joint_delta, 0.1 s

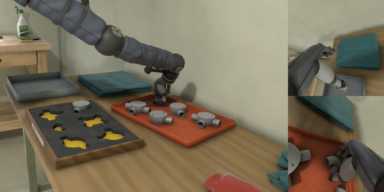R joints 42 38 -24 32 85 -63 -81, 592 -462 12, 0 0 -100, 71 70 0, 19, tips 17 22 106, 17 70 107, 6 43 74, -10 40 66, -21 39 59. L joints 86 3 -79 91 49 -97 81, 541 -95 336, 0 0 -100, -100 0 0, 96, tips 15 12 123, 21 -106 124, 4 -106 125, -13 -107 122, -28 -104 102. Torso joints 813. Base. Camera -498 -926 433, 85 42 -32, 45 -89 4

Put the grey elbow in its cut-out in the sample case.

R502498500494500500496495t501504500i501496500m500500500r500500500l500500500 B500500500
